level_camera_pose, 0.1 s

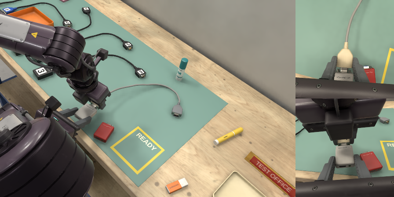R -102 627 474, 50 46 74, 83 0 -56, 41. L -63 625 532, 19 94 29, 83 0 -55, 33. Camera 684, 11 74 67, 99 -15 0
R475657368550546574583500444041 L484656383519594529583500445033

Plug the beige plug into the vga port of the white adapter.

R476657370550546574583500444031 L483656381519594528583500445000
